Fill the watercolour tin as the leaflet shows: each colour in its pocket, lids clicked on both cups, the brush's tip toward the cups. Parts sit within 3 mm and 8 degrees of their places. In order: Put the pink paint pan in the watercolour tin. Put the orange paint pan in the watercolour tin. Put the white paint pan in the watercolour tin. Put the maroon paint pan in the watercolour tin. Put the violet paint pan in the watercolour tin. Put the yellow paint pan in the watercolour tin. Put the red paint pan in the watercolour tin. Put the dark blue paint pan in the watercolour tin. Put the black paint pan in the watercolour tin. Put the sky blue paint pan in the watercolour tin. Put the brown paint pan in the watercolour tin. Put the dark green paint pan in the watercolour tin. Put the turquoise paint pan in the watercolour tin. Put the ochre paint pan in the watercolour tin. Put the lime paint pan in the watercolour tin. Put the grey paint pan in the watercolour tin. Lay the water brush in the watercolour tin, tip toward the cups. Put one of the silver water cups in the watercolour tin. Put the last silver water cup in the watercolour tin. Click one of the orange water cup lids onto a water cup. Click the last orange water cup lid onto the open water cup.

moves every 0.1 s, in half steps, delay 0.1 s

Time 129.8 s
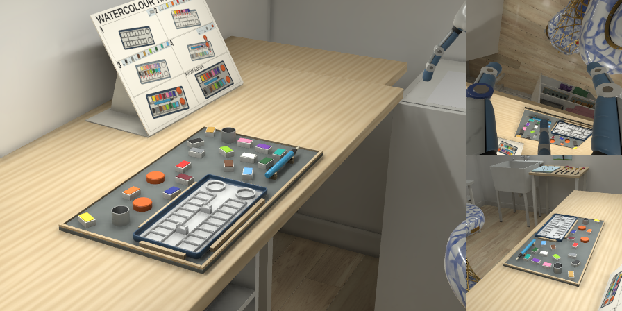C525 R610622595500600500441500419142t500418647i571541647m429541647e652543526

hold
B502501501
B508503504
B517506508
B525509511
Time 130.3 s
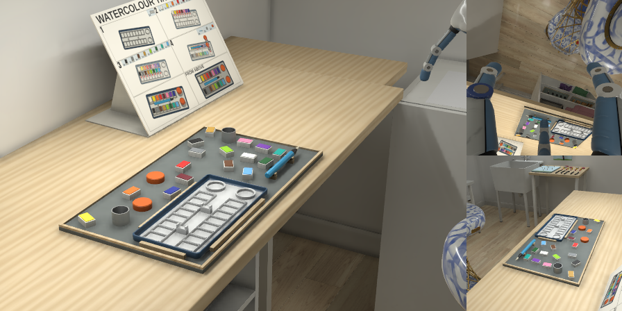C525 R606622595499600500442500419142t500418647i571541647m429541647e648543527

B532511514
B537514517
B542516520
B546517522
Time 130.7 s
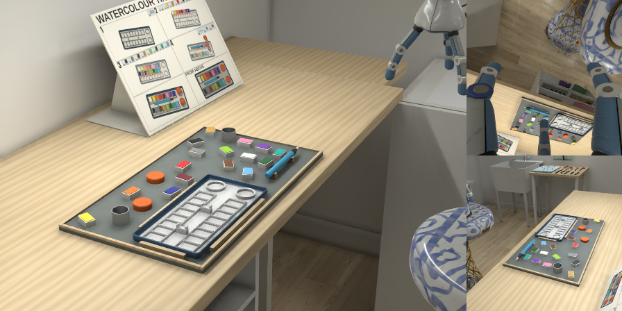C525 R587622598500600500446500416142t500418647i571541647m429541647e633543532

B548517522
B547518522
B546518522
B543516520
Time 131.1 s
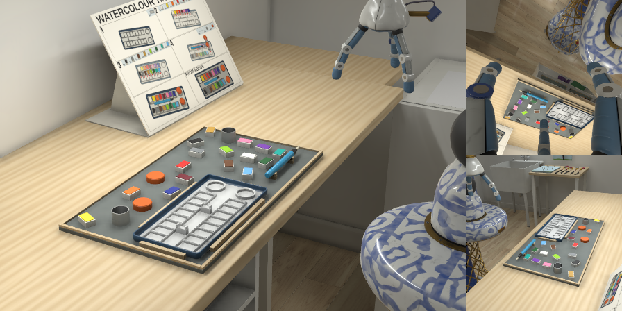C525 R561622599500600500451500413142t500418647i571541647m429541647e611543536

B539514518
B532511515
B525509512
B518506508
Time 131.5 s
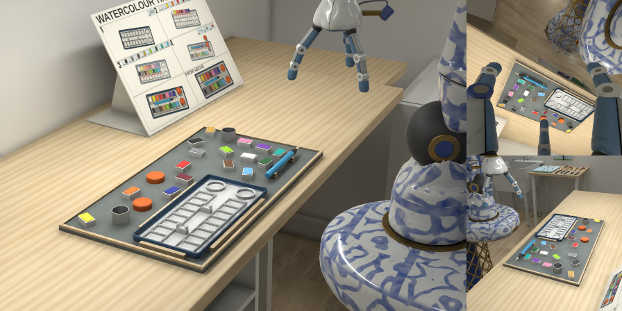C525 R544622600500600500455500411142t500418647i571541647m429541647e596543539

B509503504
hold
hold
hold
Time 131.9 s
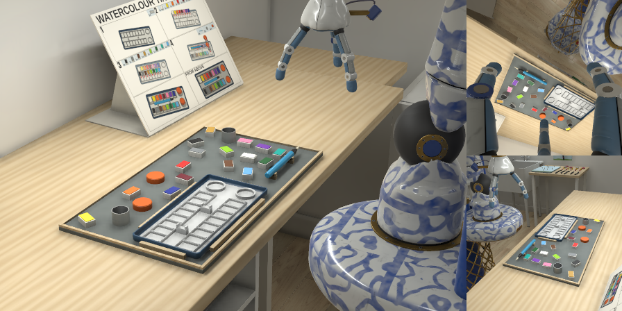C525 R541622600500600500456500410142t500418647i571541647m429541647e594543539

hold
hold
Rt500496498i497498500m503498500
Rt500483490i494497501m506497501
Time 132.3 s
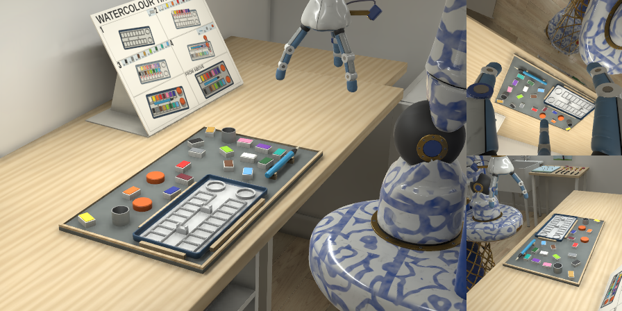C525 R541622600500600500456500410142t500418647i571541647m429541647e594543539

Rt500476484i482489505m518489505
Rt500477483i482489504m518489504
Rt500485488i482489503m518489503
Rt500493494i482490501m518490501
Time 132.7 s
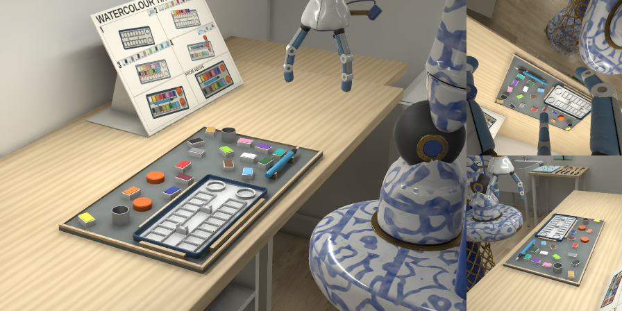C525 R541622600500600500456500410136t500391628i551529651m449529651e594543539

Ri485492500m515492500
Ri488493499m512493499
Ri491495498m509495498
Ri493496498m507496498
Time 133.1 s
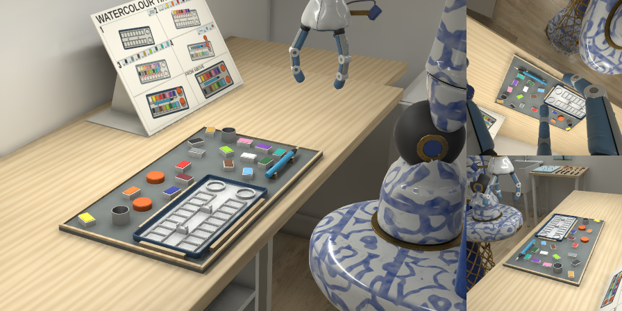C525 R541622600500600500456500410114t500388626i536521651m464521651e594543539

Ri494497497m506497497
Ri495497497m505497497
hold
R493498503502502500500
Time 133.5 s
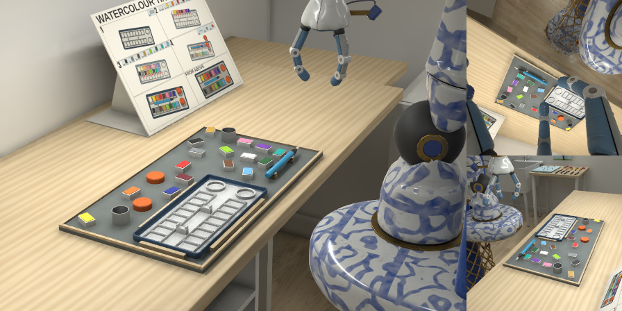C525 R541622600500600500456500410103t500388626i529516647m471517647e594543539

R479492507504510499500e476496496
R457488513509518495500e450492494
R434492518513524494500e428492496
R416504521513530496500e412494506
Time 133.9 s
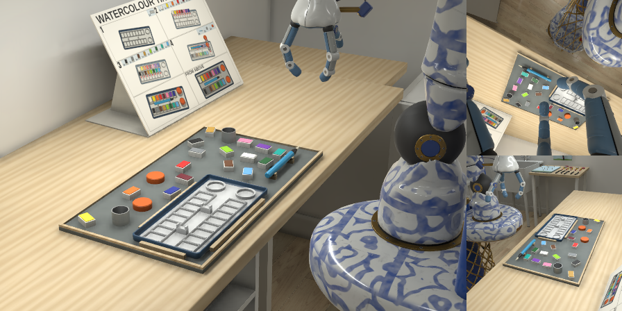C525 R535620602502600505448505415101t500388626i528516647m472516647e589542539

R401518522508534499500
R393536521504536501500
R392550515497534504500e413516548
R403556510493532507500e432520558
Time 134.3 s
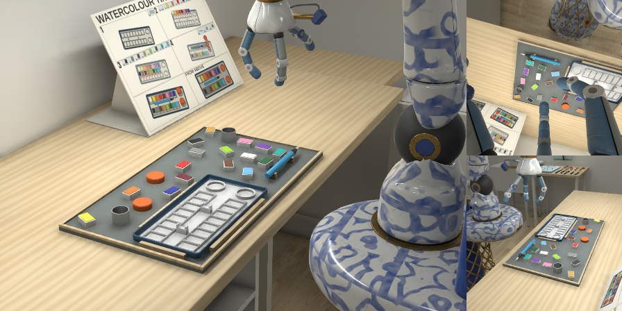C525 R514625606505600508429510430101t500388626i528516647m472516647e569542543

R422552507490528511500e454520557
R441540502490520511500e469516543
R465524500495512507500e486510526
hold
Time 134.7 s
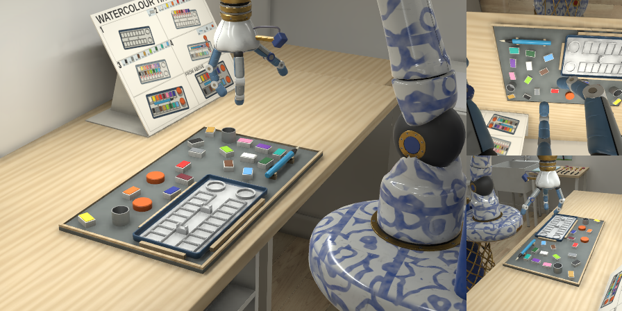C525 R499635606501600500418501443101t500388626i528516647m472516647e557546554

R498502500500502502500
hold
hold
R504516515500512502500
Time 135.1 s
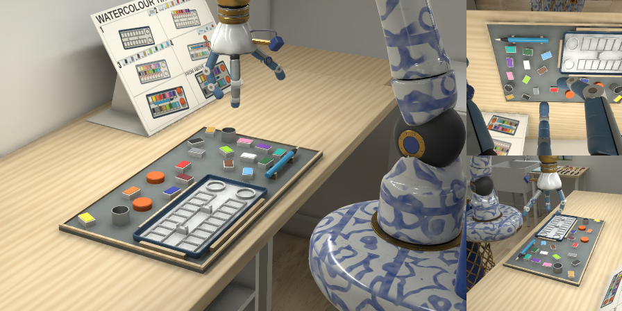C525 R499636607500600500417500445101t500388626i528516647m472516647e556547555

R507534532500526500500
R512554551500542500500
R515566559502552500500
R516574563502556500500
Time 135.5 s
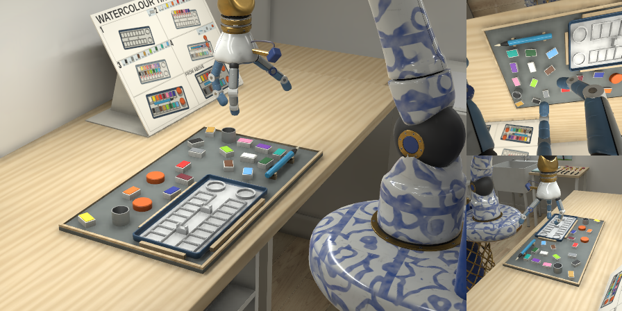C525 R500644614500600500406500465102t500388626i528516647m472516647e553549559

R516574565502556500500
R515576567502558500500
R516570565502556502500
R515548557502550502500
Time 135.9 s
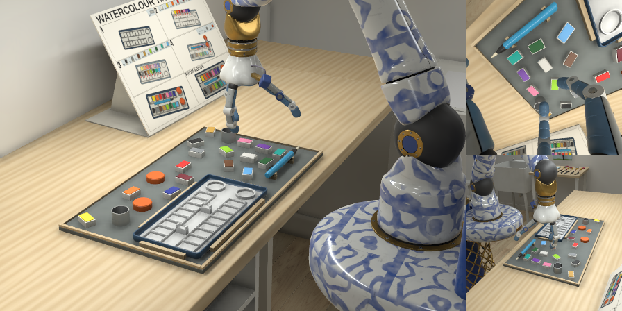C525 R504662629500600500401500510102t500388626i528516647m472516647e545558572

R512524549502544500500
R510512536502532500500
R506512523502520500500
R502508512500510500500
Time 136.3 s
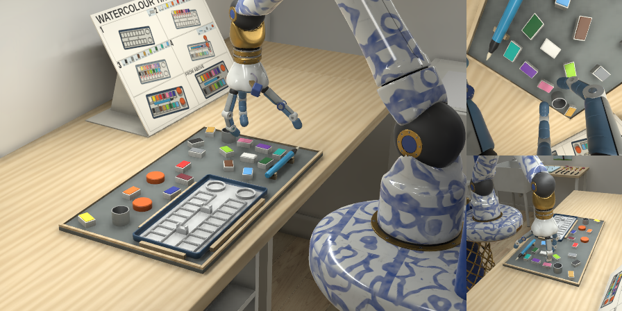C525 R506666637500600500406500533102t500388626i528516647m472516647e542561577

R499504504500504500500
R500500500
hold
hold
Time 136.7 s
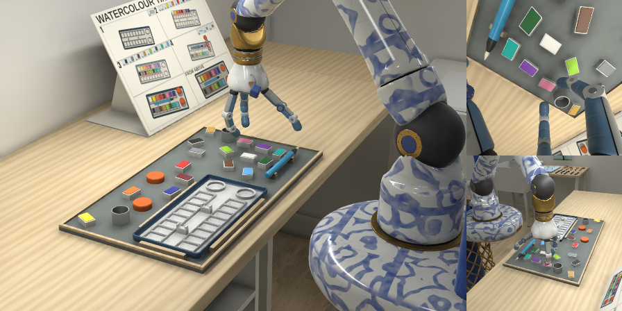C525 R506666638500600500407500536102t500388626i528516647m472516647e542562578

hold
R502510500
R504522501
R504530501
R502528500
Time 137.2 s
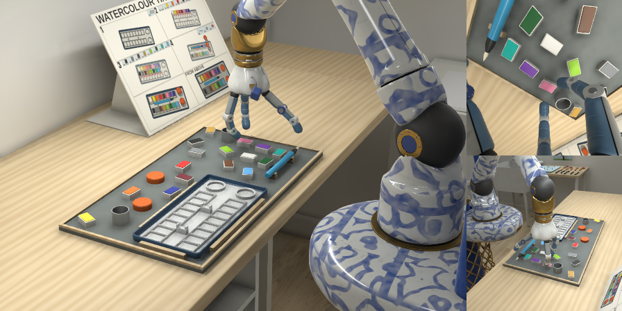C525 R506669638500600500407500536102t500388626i528516647m472516647e542563578

R500522500
R500514500
R500506500
hold
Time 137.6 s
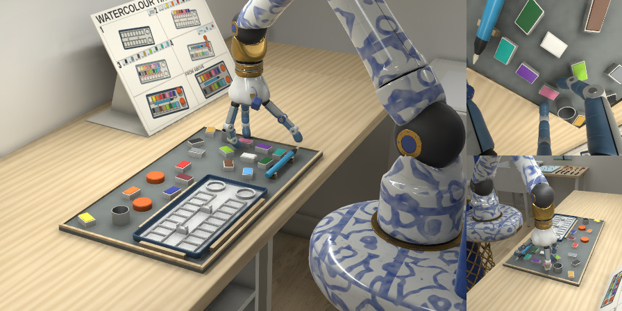C525 R507674638500600500407500536102t500388626i528516647m472516647e540565580

hold
Ri492496500m508495500
Ri491495501m509495501
Ri491495500m509495500
Ri492495499m508496499
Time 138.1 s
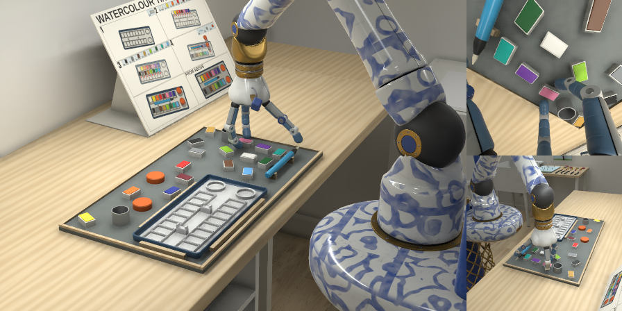C525 R507674638500600500407500536094t500388626i523513647m477513647e540565580

hold
hold
Ri497499500m503498500
Ri495499499m505498499
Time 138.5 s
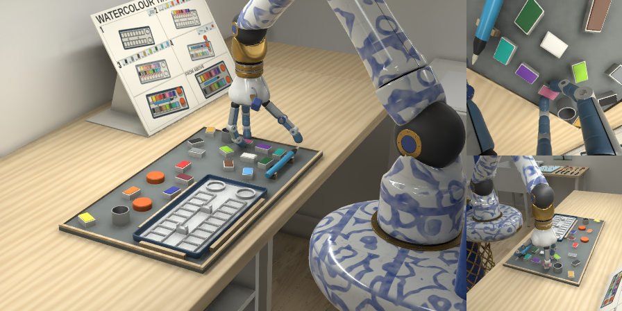C525 R507674638500600500407500536084t500388626i517509647m483509647e540565580

Ri494499499m506497499
Ri493499498m507497498
Ri492499498m508497497
Ri491499497m509498496
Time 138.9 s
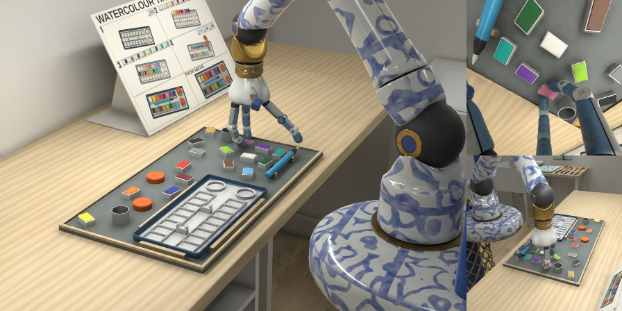C525 R507674638500600500407500536083t500388626i516508647m484508648e540565580

R500498498
R500478500
R499456496
R490450472
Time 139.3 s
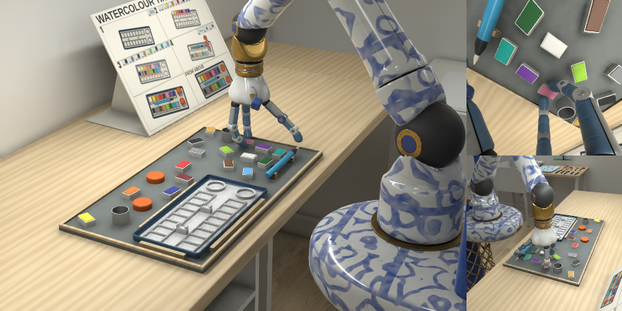C525 R507671638500600500407500536082t500388626i516508647m485508647e542563578

R479460442500502500500
R466478409500504500500
R460492388500504500500
R455498377498506500500
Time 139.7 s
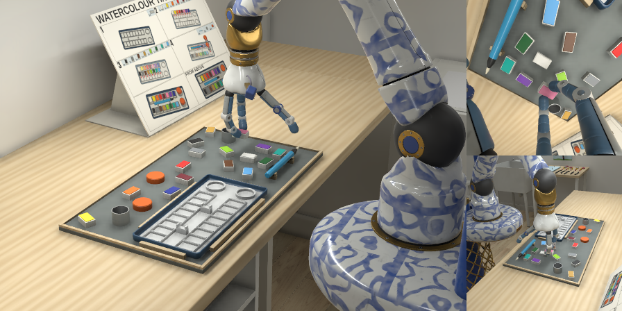C525 R503664627500600501407500537082t500388626i516508647m485508647e543558571

R456498375498506500500
R456500375498506500500
R456500373498506500500
R454500375
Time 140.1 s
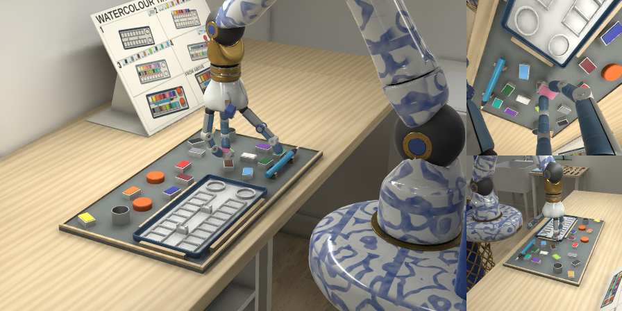C525 R494664601500600500409500541082t500388626i516508647m485508647e543552558

R455500377500504500500
R459506390500506500500
R467514405
R475522433498502500500
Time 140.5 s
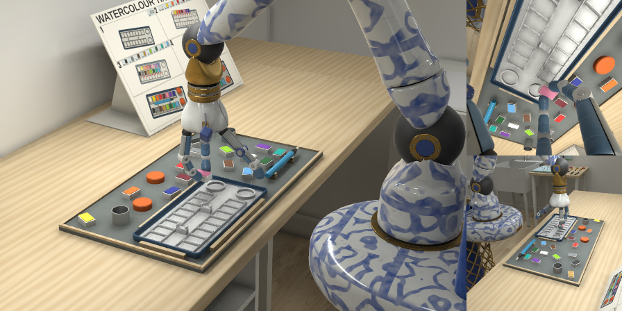C525 R484665573500600501411500545082t500388626i516508647m485508647e541550546

R483524457
R491516478
R497506491
R500500498
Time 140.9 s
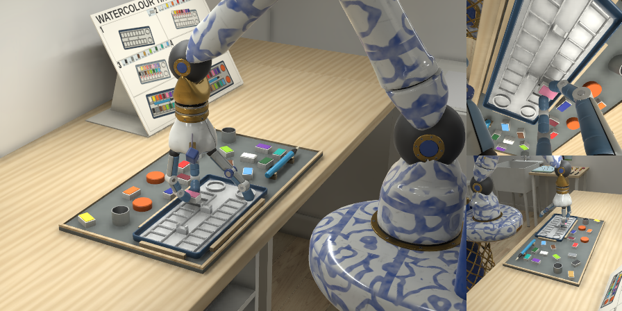C525 R481669565501600501411500546082t500388626i516508647m485508647e538552545

hold
hold
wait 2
R500502500500502500500
R500504502
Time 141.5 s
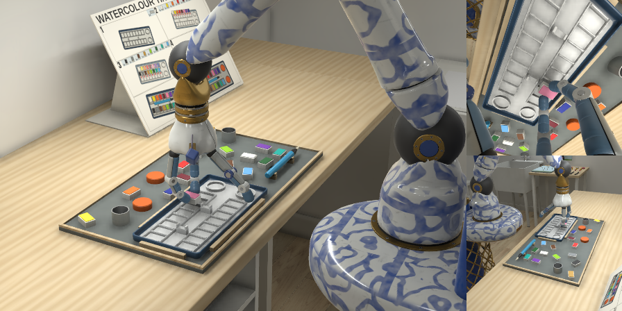C525 R481669565500600500411500545082t500388626i516508647m485508647e538552545

R502508502500502500500
R502510502
R500512500
R500510500
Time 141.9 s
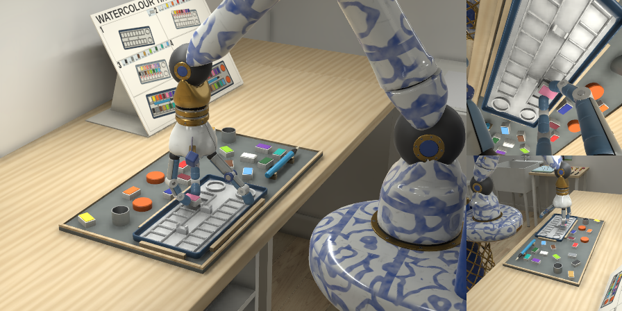C525 R481671565500600500412500547082t500388626i516508647m485508647e537552545

R500508500
hold
hold
hold
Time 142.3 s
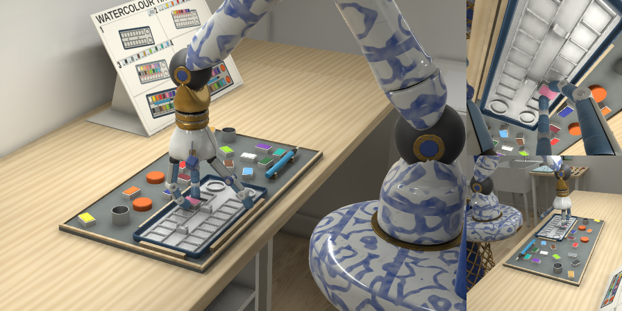C525 R481672565500600500412500547082t500388626i516508647m485507647e537553545

Ri508505499m493504499
Ri507504499
Ri507504498m493504498
Ri510506500m491506500
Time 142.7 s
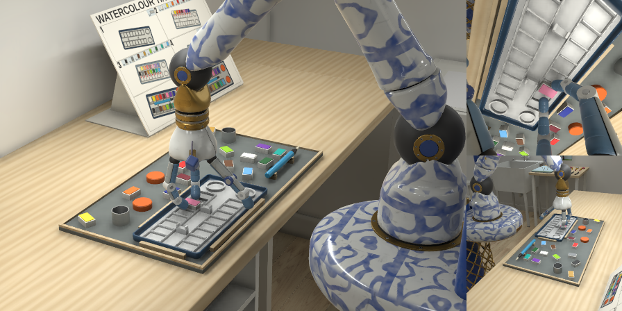C525 R481672565500600500412500547090t500388626i521511646m480510646e536553545

Ri507504501m492505501
Ri504503501m495504501
Rm498502501
hold
hold
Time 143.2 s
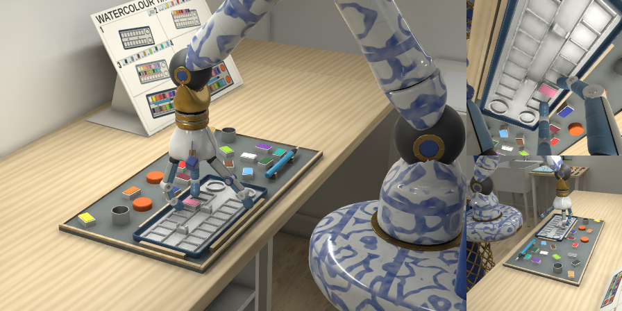C525 R481672565500600500412500547101t500388626i528516647m472516646e536553545

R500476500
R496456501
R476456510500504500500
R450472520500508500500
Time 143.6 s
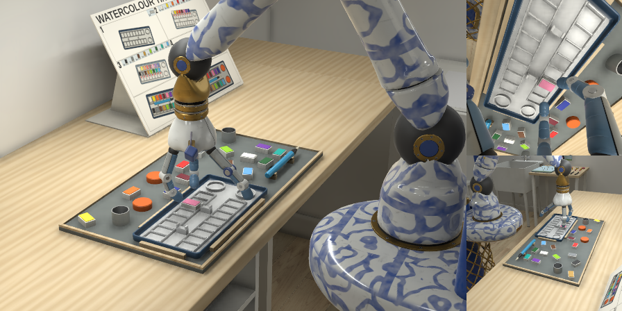C525 R480666566500600500412500547101t500388626i528516647m472516647e539551545

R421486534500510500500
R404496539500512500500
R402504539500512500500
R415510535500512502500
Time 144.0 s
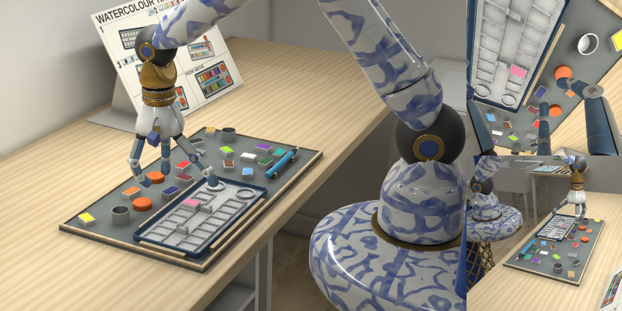C525 R461664573501600500416501554101t500388626i528516647m472516647e526560549

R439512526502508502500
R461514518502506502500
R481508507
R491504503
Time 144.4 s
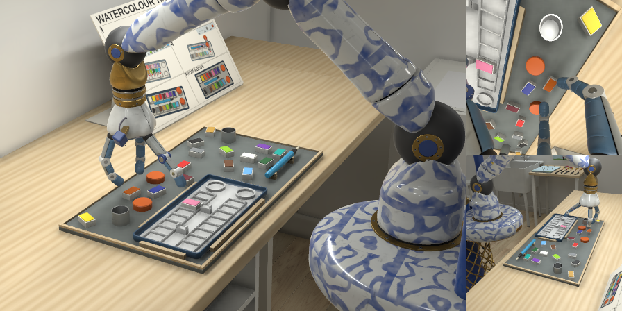C525 R451666577501600500419501558101t500388626i528516647m472516647e519567551

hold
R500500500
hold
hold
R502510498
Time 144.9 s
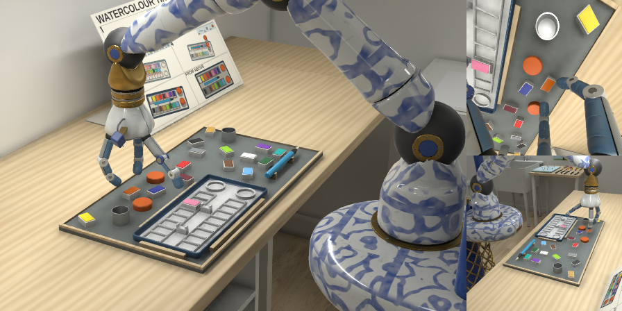C525 R451666577500600500419500558101t500388626i528516647m472516647e519567551

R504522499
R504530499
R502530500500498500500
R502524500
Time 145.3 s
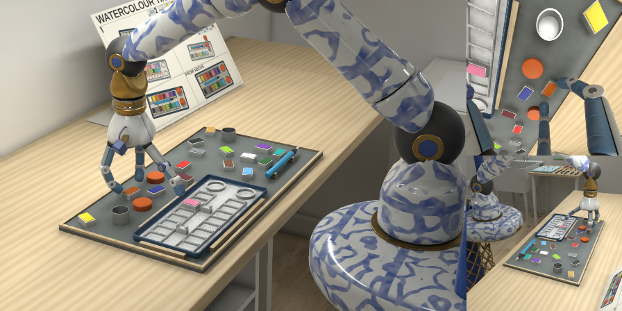C525 R452671577500600500419500558101t500388626i528516647m472516647e518568551

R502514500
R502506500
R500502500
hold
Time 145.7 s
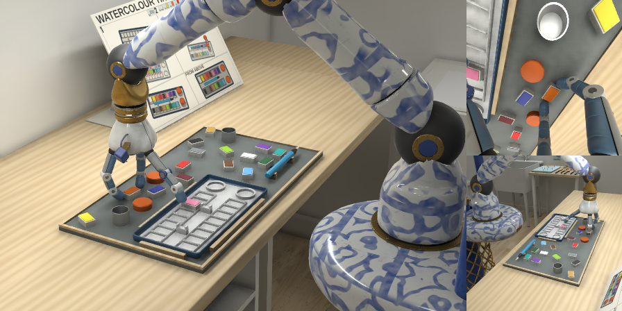C525 R452674577500600500418500558101t500388626i528516647m472516647e517569552

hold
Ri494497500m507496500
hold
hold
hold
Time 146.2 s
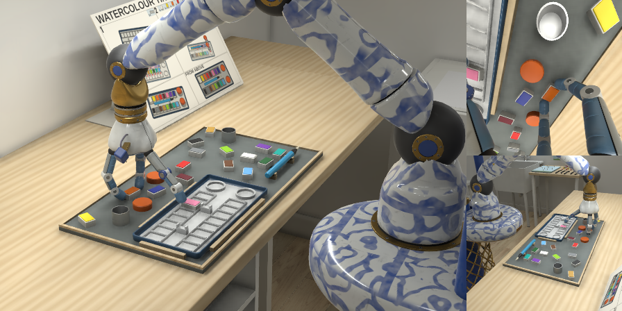C525 R452674577500600500418500558094t500388626i523514647m477513647e517569552

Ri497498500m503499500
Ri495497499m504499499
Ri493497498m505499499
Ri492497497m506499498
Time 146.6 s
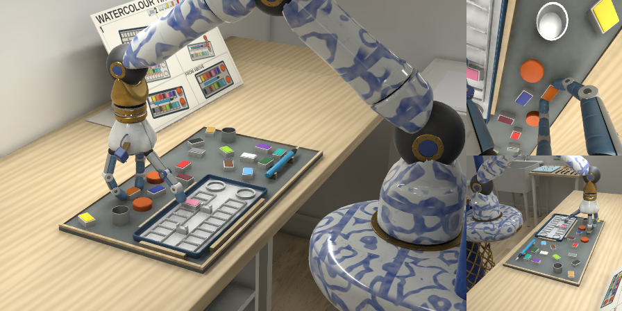C525 R452674577500600500418500558093t500388626i523512647m478512647e517569552

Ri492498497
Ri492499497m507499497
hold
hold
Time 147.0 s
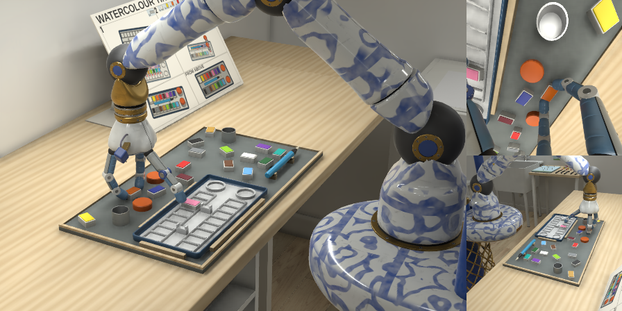C525 R452674577500600500418500558092t500388626i521511646m478512647e517569552

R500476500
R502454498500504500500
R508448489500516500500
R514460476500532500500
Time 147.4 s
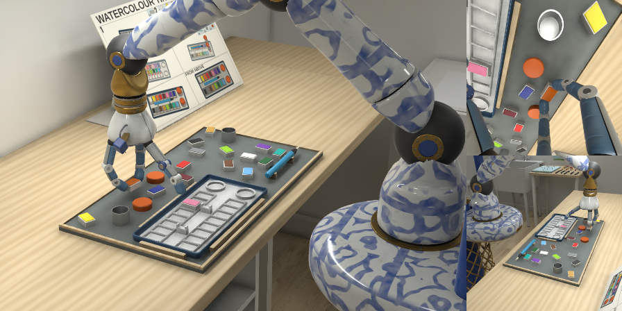C525 R452668577500600500420500559092t500388626i521511646m478512646e519567551

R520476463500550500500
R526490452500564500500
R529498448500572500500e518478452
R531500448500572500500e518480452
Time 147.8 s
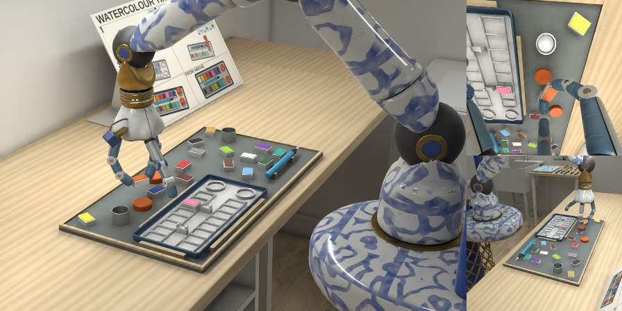C525 R457664569500600500448500585092t500388626i521511646m478512646e523562545

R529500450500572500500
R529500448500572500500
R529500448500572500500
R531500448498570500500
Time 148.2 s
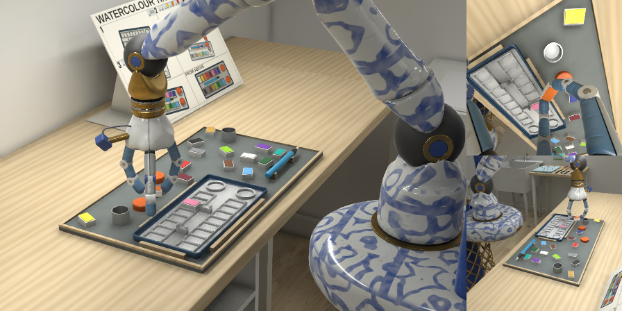C525 R463664558500600500498500600092t500388626i521511646m478512646e528558536

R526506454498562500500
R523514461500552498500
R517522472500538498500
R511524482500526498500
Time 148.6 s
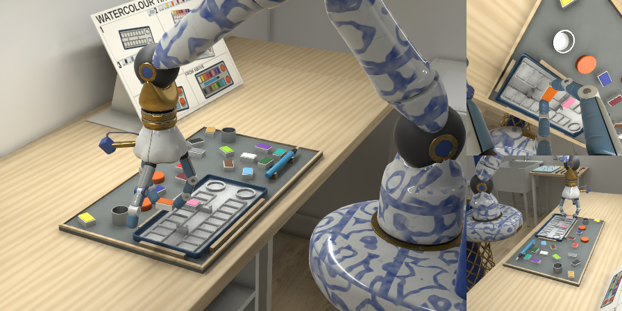C525 R468666549500600500539500592092t500388626i521511646m478512646e531555529

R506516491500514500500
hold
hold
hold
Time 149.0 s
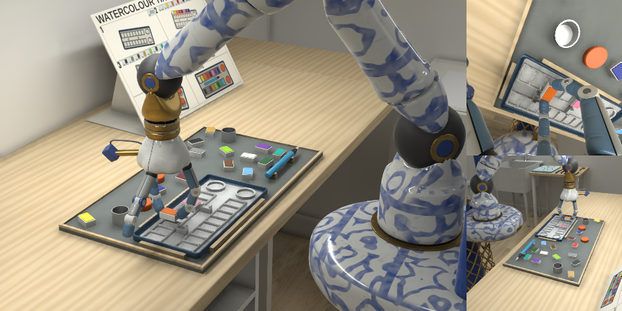C525 R469669547500600500547500588092t500388626i521511646m478512646e531556527

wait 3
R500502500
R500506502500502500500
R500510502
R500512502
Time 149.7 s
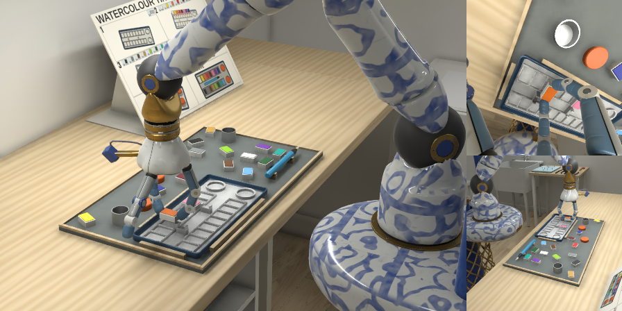C525 R469669547500600500548500588092t500388626i521511646m478512646e530556527

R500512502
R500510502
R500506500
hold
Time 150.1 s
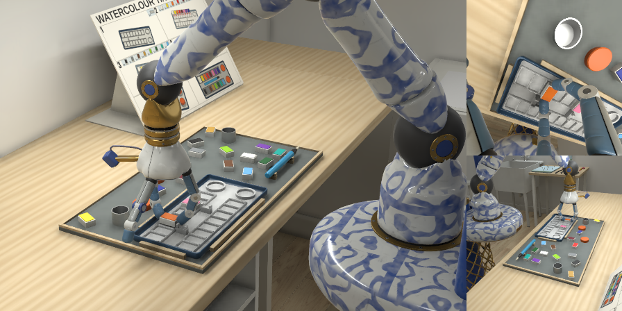C525 R469672548500600500548500588092t500388626i521511646m478512646e529557527

hold
Ri502501500m498501500
Ri506503500m497502500
Ri508505500m496502500
Rm498501500
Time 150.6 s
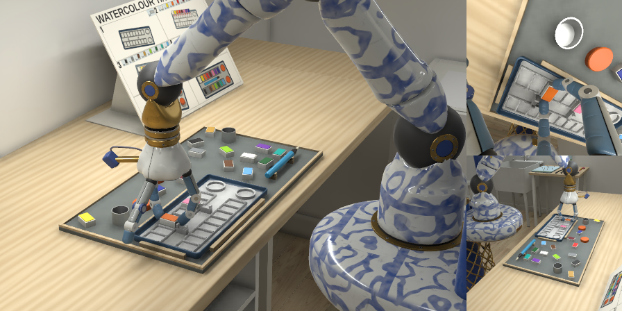C525 R469672547500600500548500588096t500388626i524513646m475514647e529557527

Ri500501500m500501500
Ri497499501m501500500
Ri494498501
Ri497499500m501499500
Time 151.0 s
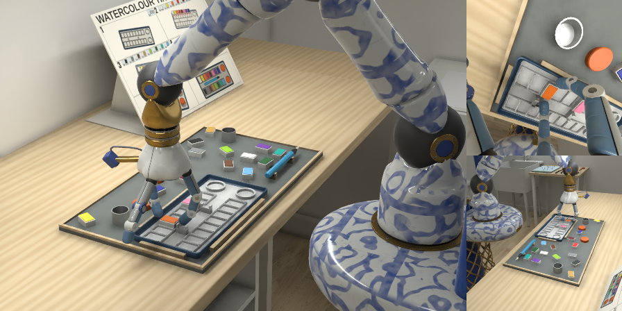C525 R469672547500600500548500588098t500388626i526514647m475515647e529557527

Ri499500500
hold
Ri501501500
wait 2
R500476500
R503456505500504500500
